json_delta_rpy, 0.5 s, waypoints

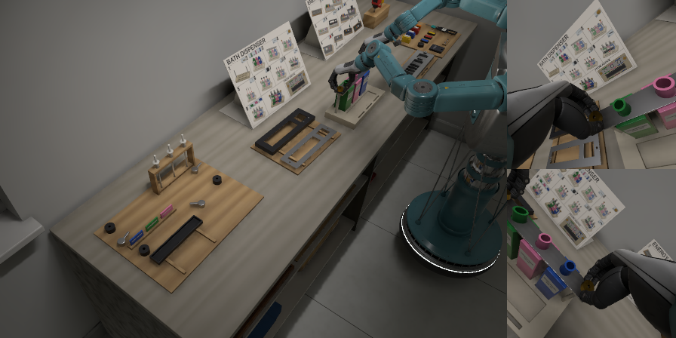R 591 -111 156, 0 1 -100, 100 -6 0, 18, tips 15 31 124, 23 63 125, 6 65 125. L 644 132 155, 3 1 -100, -100 -6 -3, 18, tips 17 -31 124, 24 -64 125, 6 -64 125. Base. Camera 378 1562 1139, 29 -64 -72, -91 -42 1

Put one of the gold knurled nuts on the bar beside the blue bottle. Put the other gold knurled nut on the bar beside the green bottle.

{"right": {"position": {"x": 1.3, "y": 0.3, "z": 0.0}, "rotation": {"roll": 0.1, "pitch": -0.2, "yaw": -46.9}, "grip": 0.03, "thumb": {"thumb_x": 1.2, "thumb_y": 15.1, "thumb_z": -4.3}, "index": {"index_x": -1.4, "index_y": -8.1, "index_z": -2.7}, "middle": {"middle_x": -0.4, "middle_y": -8.8, "middle_z": -3.2}}, "left": {"position": {"x": -0.1, "y": 0.2, "z": -0.5}, "rotation": {"roll": 0.0, "pitch": 0.4, "yaw": -50.6}, "grip": 0.03, "thumb": {"thumb_x": 0.8, "thumb_y": -15.1, "thumb_z": -4.9}, "index": {"index_x": -1.7, "index_y": 8.6, "index_z": -2.7}, "middle": {"middle_x": 0.8, "middle_y": 6.8, "middle_z": -2.4}}, "base": {"forward": 0.0, "left": 0.1, "turn_left": 0.0}}
